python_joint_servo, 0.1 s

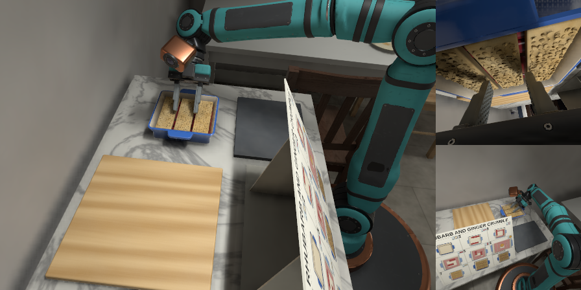R joints 17 1 108 41 89 -118, 619 -18 54, -4 70 -72, -100 -6 -1, 46. Base. Camera 466 681 606, 5 -72 -69, -99 -15 7
arm.servo_j([0.297, 0.019, 1.885, 0.713, 1.561, -2.062])
arm.gripper.move(0.046)
base.move(0.000, 0.000, 0.000)

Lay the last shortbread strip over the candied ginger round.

arm.servo_j([0.300, 0.011, 1.844, 0.712, 1.601, -2.032])
